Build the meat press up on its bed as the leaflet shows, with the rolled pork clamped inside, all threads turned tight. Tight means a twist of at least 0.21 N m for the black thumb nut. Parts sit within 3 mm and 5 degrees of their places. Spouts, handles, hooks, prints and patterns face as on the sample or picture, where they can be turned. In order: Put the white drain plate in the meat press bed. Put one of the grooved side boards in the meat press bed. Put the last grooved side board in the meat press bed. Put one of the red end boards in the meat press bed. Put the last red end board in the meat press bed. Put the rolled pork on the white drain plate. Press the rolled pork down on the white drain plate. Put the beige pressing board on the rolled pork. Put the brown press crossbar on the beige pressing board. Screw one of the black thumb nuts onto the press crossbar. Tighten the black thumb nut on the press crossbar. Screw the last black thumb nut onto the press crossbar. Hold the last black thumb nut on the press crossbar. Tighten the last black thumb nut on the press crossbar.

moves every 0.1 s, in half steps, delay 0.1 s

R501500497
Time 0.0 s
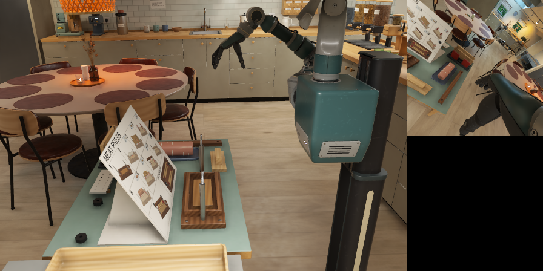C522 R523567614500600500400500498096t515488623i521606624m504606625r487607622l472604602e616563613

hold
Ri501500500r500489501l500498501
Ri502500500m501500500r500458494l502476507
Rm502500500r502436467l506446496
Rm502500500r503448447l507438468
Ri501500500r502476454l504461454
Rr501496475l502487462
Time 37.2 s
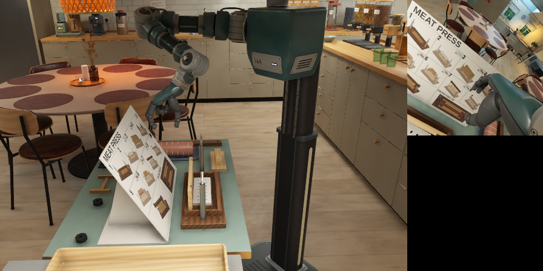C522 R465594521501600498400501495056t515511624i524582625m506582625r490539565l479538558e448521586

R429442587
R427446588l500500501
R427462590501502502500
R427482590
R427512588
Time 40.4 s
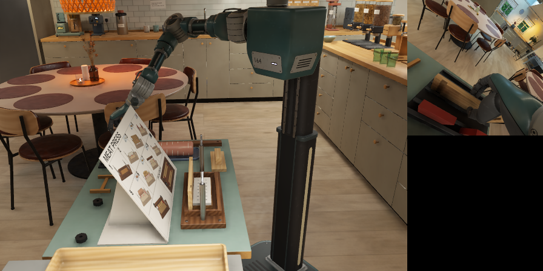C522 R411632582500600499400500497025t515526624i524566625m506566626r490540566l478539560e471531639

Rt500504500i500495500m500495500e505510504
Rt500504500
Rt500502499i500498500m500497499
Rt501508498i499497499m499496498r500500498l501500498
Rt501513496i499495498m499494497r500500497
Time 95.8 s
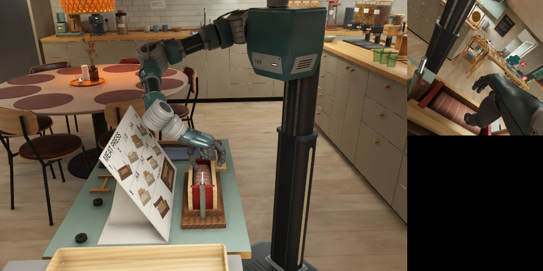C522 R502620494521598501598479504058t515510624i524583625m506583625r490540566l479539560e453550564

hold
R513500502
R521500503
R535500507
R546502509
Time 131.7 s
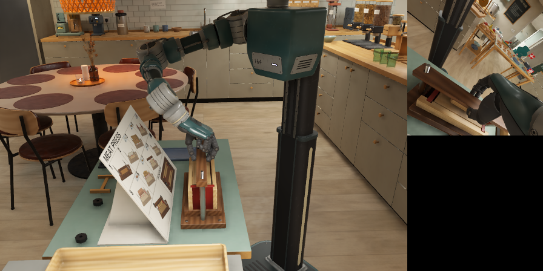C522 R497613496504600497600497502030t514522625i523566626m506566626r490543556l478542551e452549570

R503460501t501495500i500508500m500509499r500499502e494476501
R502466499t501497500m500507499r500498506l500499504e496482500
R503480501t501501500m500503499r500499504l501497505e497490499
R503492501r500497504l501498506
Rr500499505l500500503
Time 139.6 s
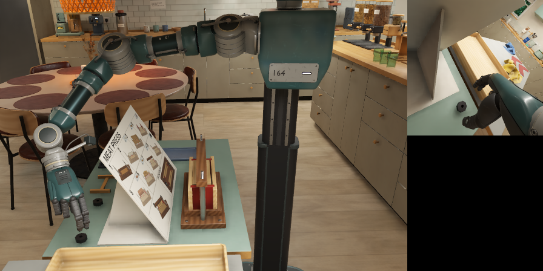C522 R414634444501600500558499418074t515502625i523591626m506591625r490540566l479539560e435538516

R502530503
R504516502
R504506502
hold
Re504510502
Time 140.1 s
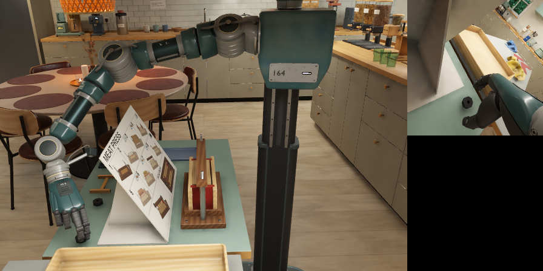C522 R414642445501600500557499418074t515502625i523591626m506591625r490540566l479539560e436543513

hold
hold
hold
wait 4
R501496502
hold
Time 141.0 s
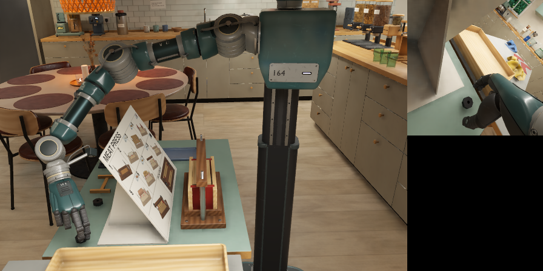C522 R414642445501600500557499418074t515502625i523591626m506591625r490540566l479539560e436543514

hold
R504498502
R506502501t500505500i500496500m500494500
R504510500499502503500t500510500i500491500m500489500
R503520498t500511500i500490500m500488500
R503526501t500510500i500490500m500488500e508534490
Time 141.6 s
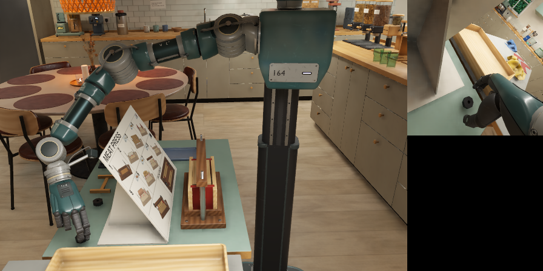C522 R414644444500600500557499418061t515509625i523585626m506584625r490540566l479539560e436544514

R502524503t500510500i500489500m500488500e508536495
R505518504t500509500i500488500m500488500
R503508501t500509500i500487500m500488500
Rt500510500i500486500m500487500
Rt500511500i500488500m500494500
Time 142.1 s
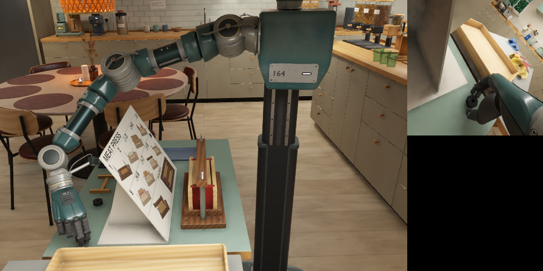C522 R414649444500600500556499417029t515522625i524568626m506566626r490540566l479539560e438549513

Rt500499499i500495499m500500499e503516501
Rt501507498m500497498
Rt502512496i499496497m500494497r500500497l500500497
Rt502511498i499497499m500496499
Rt501511498i499495499m500496499r500500497
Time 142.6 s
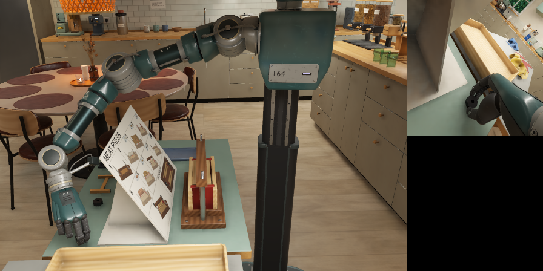C522 R414649444501600500556499417025t515524624i524564626m506563625r490540565l479540558e438551513

Rt501511498i499494498m500495498r500500497l501501498
Ri499493498r500500497l501501498
Rt501511498l501501498
Rt501512497r500500497l500500498
R502494503m499494498l500500498
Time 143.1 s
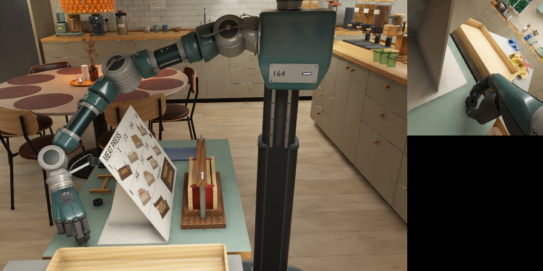C522 R414649444501600500556499417024t515524624i524564626m507563625r490540561l479541555e438551513

R502486503t501513497r500501497l500500498
R504474502l500501498
R504458500i499493498
R504438500r499501499
R511426495500492500500t501513497l500501499
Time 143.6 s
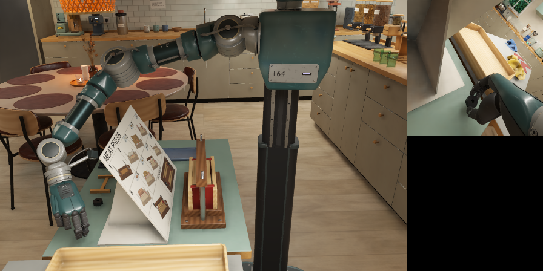C522 R414642444500600500556500417024t515524624i524564626m506562625r490541557l478541552e437547516

R522426486500482500500r500501499
R539438471499468498500
R556452458502452499500
R570464449502440499500r500502499
R575470451500434500500
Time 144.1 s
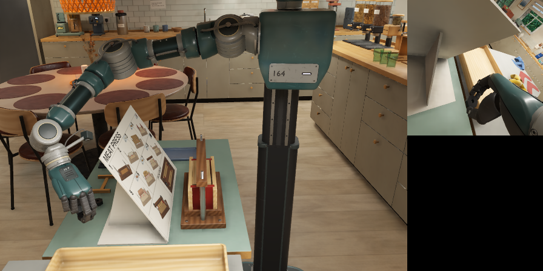C522 R423626437500600500578500437024t515524624i524564626m506562625r490542556l478542551e436541516

R577474457500432500500
R576474462500432500500t502514497i498492498m500494498
R574476468502432499500t502515496
R574478475502430499500
R572480483500430500500m500494497
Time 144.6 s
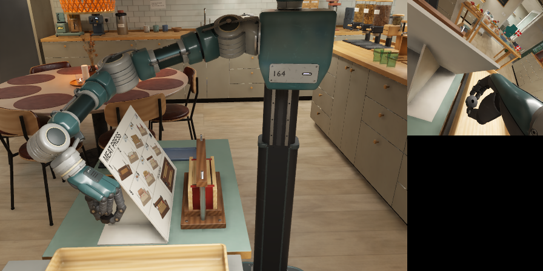C522 R443619426500600500600500496024t515525624i524564626m506562625r490543556l478542551e439548500

R569480490500432500500e516502443
R566480496500432500500e515496448
R568480503500430500500e515498455
R566482511503430501500
R564480516501432502500
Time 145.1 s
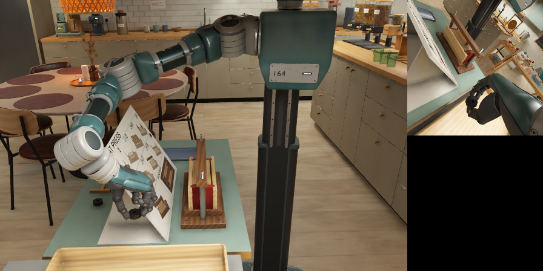C522 R461614425500600499581500558023t516525624i524564626m506562625r490543556l478542551e443549487

R561480523500432500500
R561480530502432499500
R561482537502430499500t501514497i498491497e503480482
R558480544500430500500e497458483
R555478551500432500500e496456486
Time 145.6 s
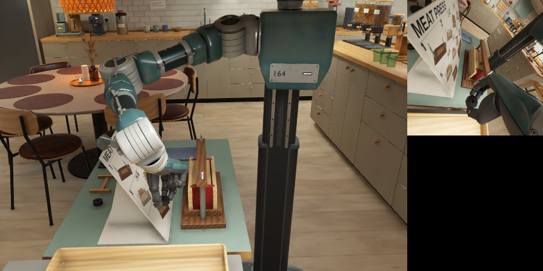C522 R477609432500600499529501596024t516525624i523564626m506562625r490543556l478542551e445547482

R555478558503432501500e497460488
R554476563503432501500e499458487
R552476569500432500500e500450486
R549478575500434500500e502446485
R546482577502438499500e506452482
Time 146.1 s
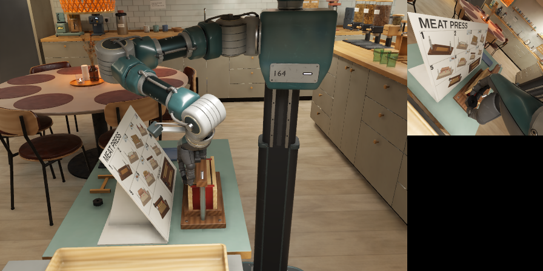C522 R490603449500600499465501594024t515524624i523564626m506562625r490543556l478542551e444535478

R539490570502448499500e506476487
R528500553503460501500e506492487
R517504532503476501500e506492487
R510504515500490500500e507484489
R506502506500498500500
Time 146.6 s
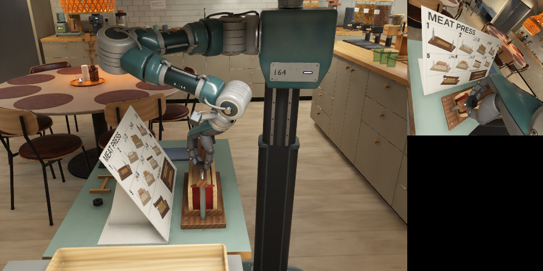C522 R497602463500600499433500574024t515524624i523564626m506562625r490543556l478542551e446528473

hold
hold
hold
R501502502
R502504503
R502506503
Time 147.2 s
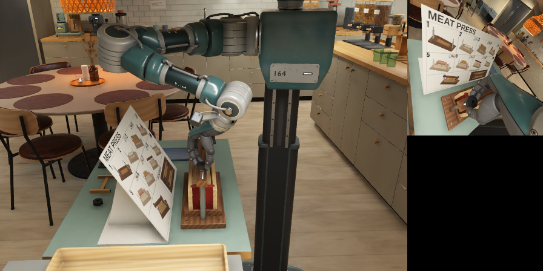C522 R497603463500600500433500574024t515524624i523564626m506562625r490543556l478542551e447527472

R503506505
R502506503
R502506503
R503508501t500515496m500494498
R503508501
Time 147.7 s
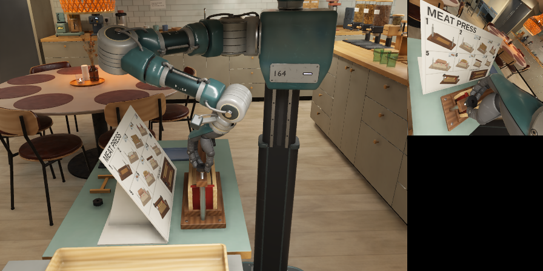C522 R497605464500600500433500574024t515524624i523564626m506562625r490543556l478542551e447528472

hold
R502502503
hold
hold
hold
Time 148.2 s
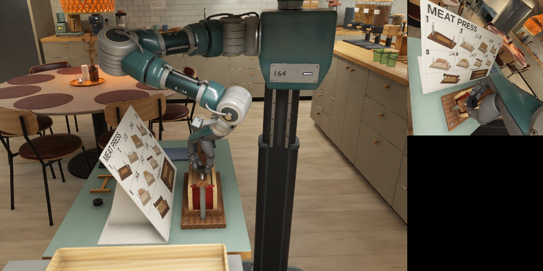C522 R497606464500600500433500574024t514524624i523564626m506562625r490543556l478542551e447529472

R503504501
R501508502
R501514502t503514497
R503516501
R506512501500498500500
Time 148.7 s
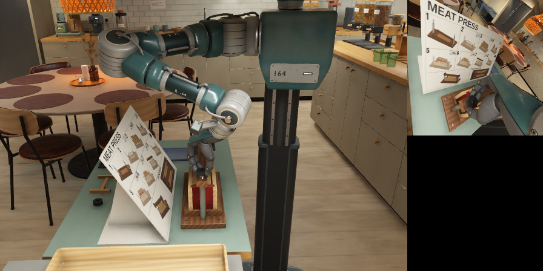C522 R497608464500600500433500574024t514524624i523564626m506562625r490543556l478542551e447529472

R504504502500502500500
R503504501500516500500
R503502501500532500500
R506502501499556498500
R506502501499574498500
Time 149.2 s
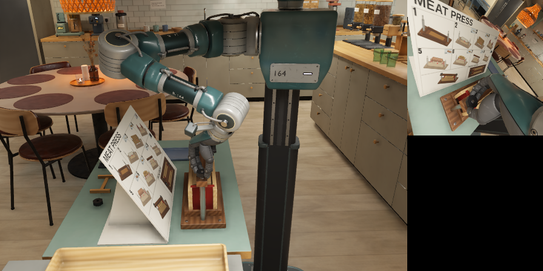C522 R497609464500600500446500584023t514524624i523564625m506562625r490543556l478542551e447530473

R504502500500582500500e477496543
R504502500500582500500
R504502500500582500500
R504502500500580500500
R503502501500568500500
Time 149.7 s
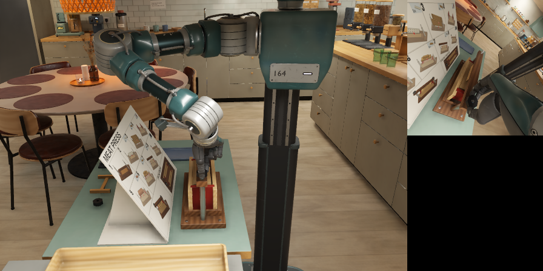C522 R498609464500600500516500599023t514525624i523564625m506562625r490543556l478542551e441531484

R503502501499552498500
R503502501497530499500
hold
R503502501500502500500
hold
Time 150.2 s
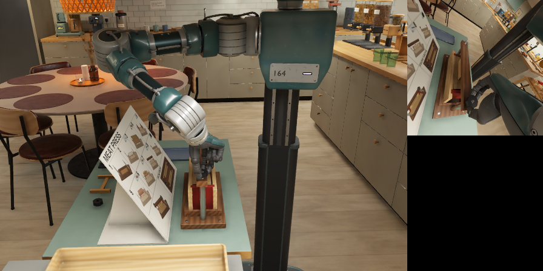C522 R498609464500600500546500589023t514525624i523564625m506562625r490543556l478542551e438531493

Rt502511498i499493498m500496498
Rt501504499i500498499m500498499
Rt500499500i500501500m500501500
R500500500t500499500i500501500m500501500
R499498498t500498500i500502500m500502500
R499498498t500498500i500502500m500502500
Rt500494500i500507500m500507500r500499501l500499501
R509502506t501493500i500511500m500513500r500499502l500500503
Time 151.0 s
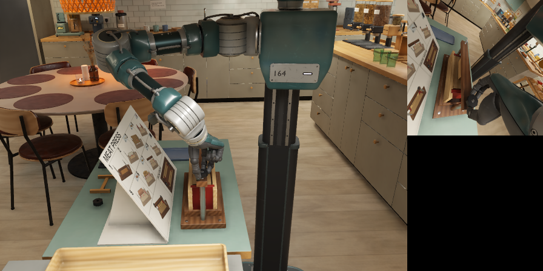C522 R498609463500600500546500589029t514522624i524567626m506565625r490543556l478542551e438531493

R517504515t501496501m500514500r500498506l500499504
R506504529t501499500i500504500m500507500r500499504l501498506
R493500538m500501500r500498507l500498503
R494500539m500498500l500499502
R504500537t503507500r500499504l500500502
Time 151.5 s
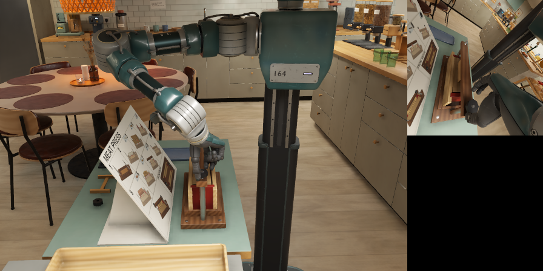C522 R498610467500600499546500589052t513511624i523577626m506578625r490541561l478540557e437531497

R519498531t502511500e496494509
R530498521t499514500l501499502
R535500507t495515499r500500501
R535500492t492511499
R528500478t489506499
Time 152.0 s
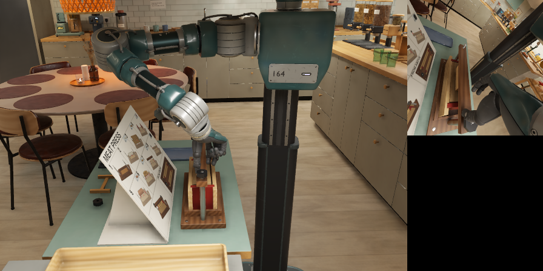C522 R501610474500600500547500588043t523519625i523576626m506577625r490540566l479539559e437531498

R516500469t490499500
R500502469t492494500
R488502472t496490501
R477502482t499488501
R473500491t502487501
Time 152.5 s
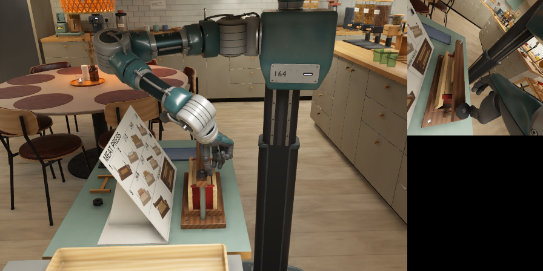C522 R504610468500600500546500589034t509528623i523576626m506577625r491540566l479539559e439532492

R473500505t506489501
R475500520t509492501
R486500530t511497501
R500500533t511503501
R514500529t509507501
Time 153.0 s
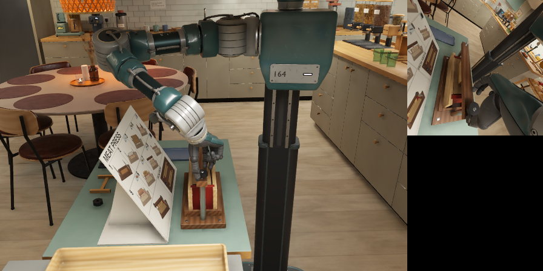C522 R497610469500600500546500589054t511508624i523576626m506577625r491540566l479539559e437531498

R525500525t505511501
R532500513t500512500
R533500500t496513500
R531500485t494510500
R525500472t491505500e508494464
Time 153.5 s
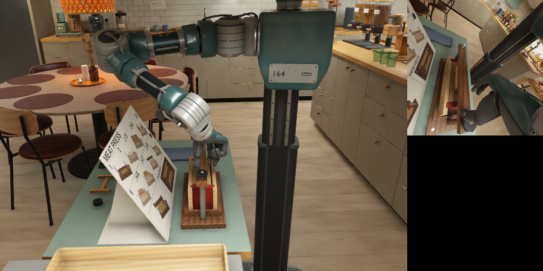C522 R501610474500600500547500588044t527518624i523576626m506577625r491540566l479539559e437532497

R512500467t489498500e508496471
R497502464t487491501e503498486
R482504471t487486501
R471504480t491481502
R466504495t497479502
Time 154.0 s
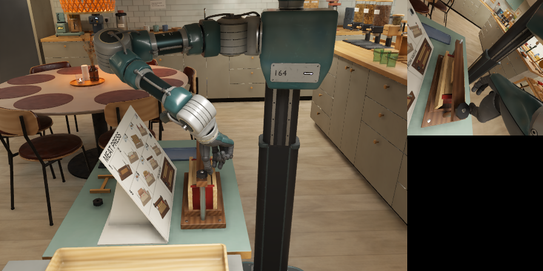C522 R504610467500600500546500589030t511532622i523576626m506577625r491540566l479539559e439531491

R470502512t503483502
R481500526t507490501
R494498532t509497501
R509498530t508503501
R519500526t508508501
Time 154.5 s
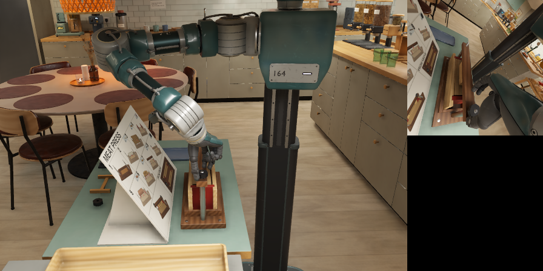C522 R497610470500600500546500589057t509504624i523576626m506577625r491540566l479539559e437531498

R528500518t505513500
R534500509t500517500
R536500494t495520500
R533498482t494518499
R524498474t488520499
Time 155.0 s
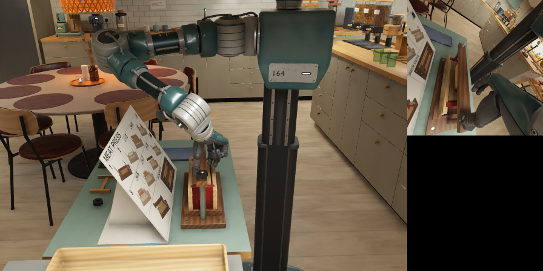C522 R501611473499600500547501588055t530506624i523576626m506577625r491540566l479539559e437532497

R514500470t483518499
R504500472t479513500
R494500475t475507500
R488500484t473500501e496490509
R484500493t472494501
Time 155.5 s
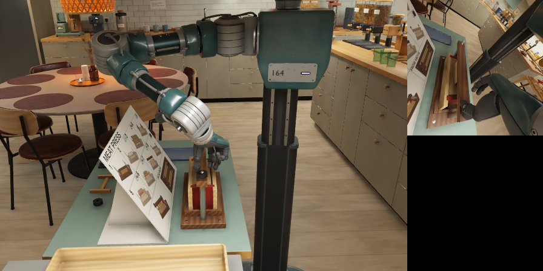C522 R501611468499600501548500588031t535531621i523576626m506577625r491540566l479539559e438532493

R488500503t472489502
R493500511t472486501
R506502517t471486499
R519502519t474486498
R529502513t476489497
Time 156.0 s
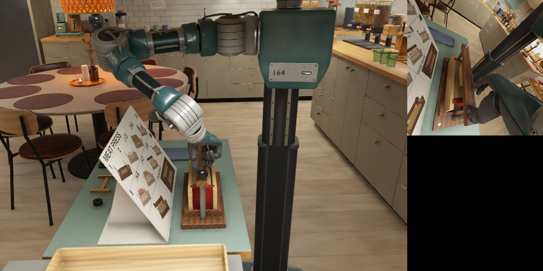C522 R497610472500600500547500588038t517524624i523576626m506577625r491540566l479539559e437531499

R537502503t477493496
R542502488
R537502472t479491497
R518502465t488490498
R503500470t513500503
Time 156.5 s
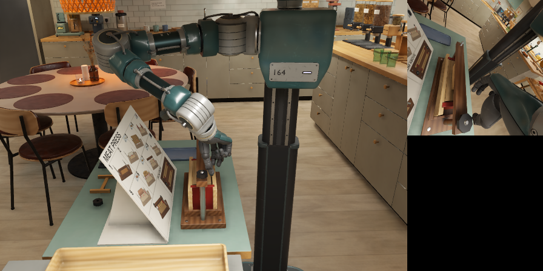C522 R504611472500600500547501588047t495515621i523576626m506577625r491540566l479539559e438532494

R490500473t519504504
R486498473t520505503
R474496476t511504501
R465494482t505502500
R474494493
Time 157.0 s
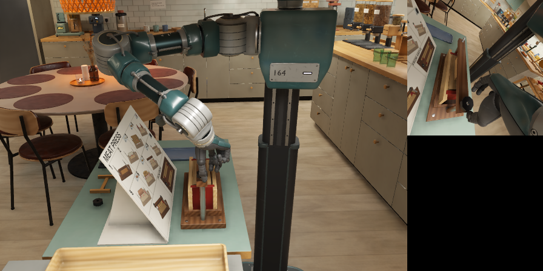C522 R501611464500600500546500589045t513517624i523576626m506577625r491540566l479539559e439532491

hold
hold
R503500501
hold
hold
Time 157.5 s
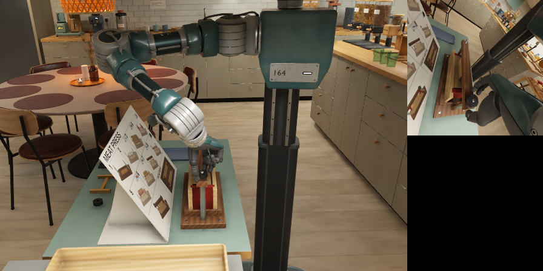C522 R497610463500600500546500589044t515517624i523576626m506577625r491540566l479539559e438532493

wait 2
R512500509
R518502517e500498500
R506502529e494494518
R492500536
R492500540
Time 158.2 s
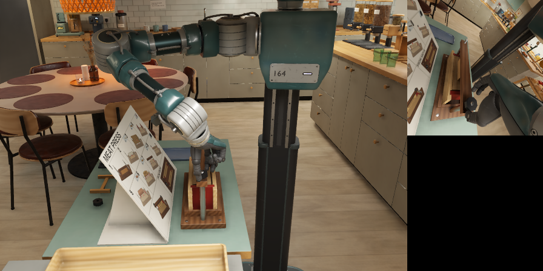C522 R499610466500600500546500589048t514514624i523576626m506577625r491540566l479539559e438531494

R505500539t502508500
R522500531t502511500
R532500520t499514499
R535500504t495514499
R536500489500500500500t491511499
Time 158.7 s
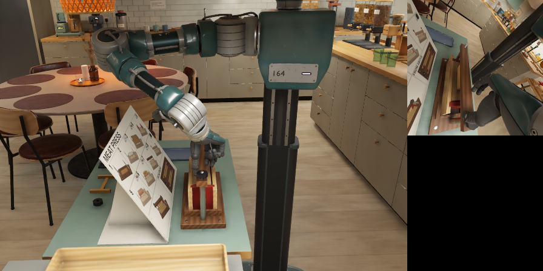C522 R499611474500600500547500588048t523514625i523576626m506577625r491540566l479539559e436531499

R527500476t489505499
R512500467t490498500
R496502467t492493500
R483502473t495489501
R473502486t499487502
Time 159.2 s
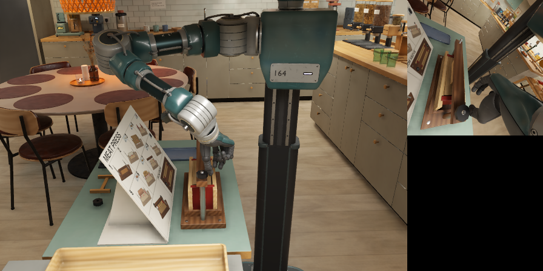C522 R505610469500600500547500588032t513530622i523576626m506577625r491540566l479539559e439532492

R468502498t503487502
R472500512t508490502
R480500524t511495501
R492500533t512500501
R508500535t510505501
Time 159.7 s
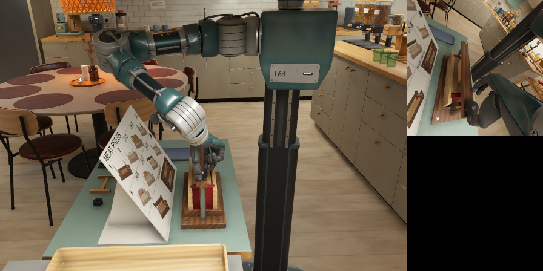C522 R498611468500600499547500588053t509509624i523576626m506577625r491540566l479539559e437532497

R521500534t507509500
R528500530t503513500e498494501
R524500527t498514499e499496503
R512498519t495511499
R483500503t495504500
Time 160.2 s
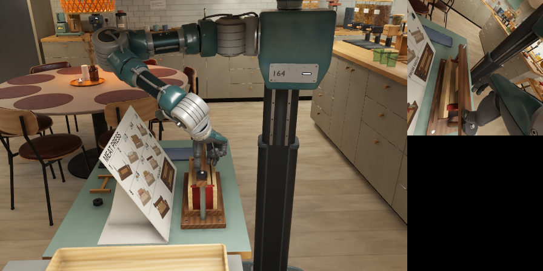C522 R501611476500600500547500588045t521516625i523576626m506577625r491540566l479539559e436531500

R458500486t496499500
R460500466t497497500
R480498449
R507496444t499498500
R526494451
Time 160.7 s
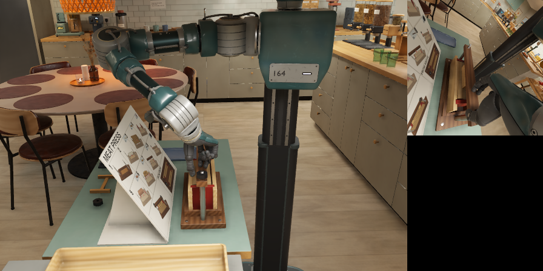C522 R494611470500600500547500588043t515518624i523576626m506577625r491540566l479539559e436531500

R523494472
hold
hold
hold
hold
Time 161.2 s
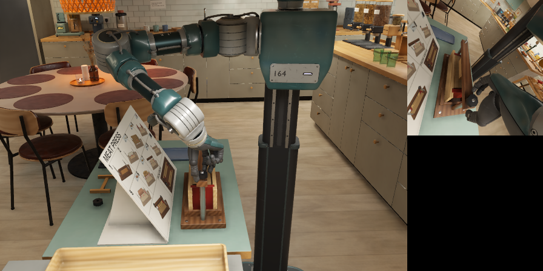C522 R497610463500600500547500588044t515517624i523576626m506577625r491540566l479539559e438531493

hold
hold
hold
R502500503500492500500
R504500502500480500500
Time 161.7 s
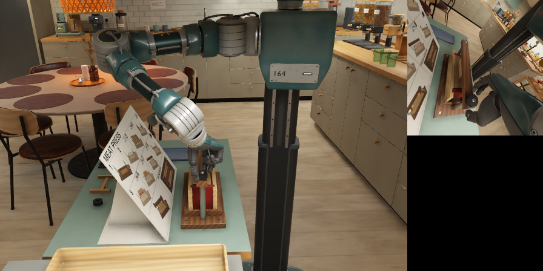C522 R497610463500600500547500588044t515517624i523576626m506577625r491540566l479539559e438531493

R503500501500458500500e511496465
R503498501500438500500
R504498500500436500500
R504500502501446502500
R502500503501468502500
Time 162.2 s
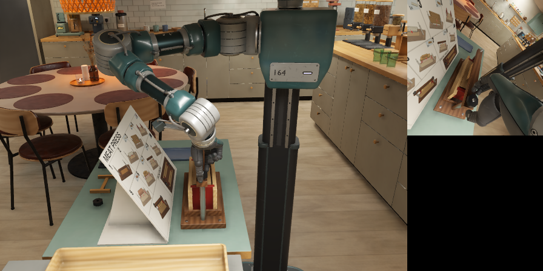C522 R497610463500600500513500599044t515517624i523576626m506577625r491540566l479539559e441531484

R501500502500488500500
hold
hold
hold
Rt500503500i500497500m500498500
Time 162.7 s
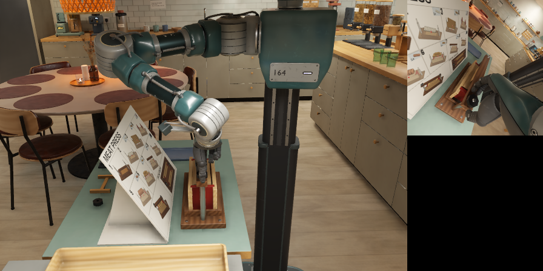C522 R497610463500600500493500600044t515517624i523576626m506577625r491540566l479539559e443532481

Rt500508500i500491500m500492500
R502498503498504501500t500511500i500488500m500488500
R502498503498510501500t500511500i500487500m500488500
R503498501500518500500t500510500i500489500m500488500
R503500501500526500500t501503499i500496499m500499499
